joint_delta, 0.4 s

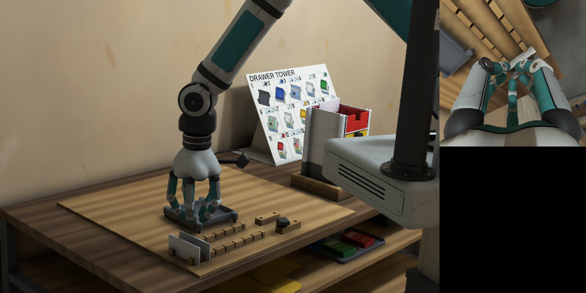R joints -56 37 111 -1 33 -54, 340 407 900, 0 -1 -100, -34 94 -1, 25, tips 0 -21 146, 19 -6 146, 12 17 146, -12 16 147, -19 -6 147. Torso joints 745. Base. Camera -932 890 1447, 89 -37 -28, -37 -93 5

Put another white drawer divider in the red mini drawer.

R498515498505481496500t500499500i500500500m500500500r500500500l500500500 B500500500
